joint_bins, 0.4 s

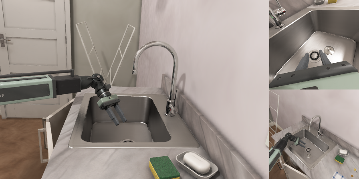R joints 65 103 -49 -78 80, 161 -692 860, -58 -49 -65, -64 77 0, 42. Torso joints 527. Camera -833 -579 1375, 93 -16 -32, -15 -99 7

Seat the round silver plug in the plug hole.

127 127 124 128 130 98 111
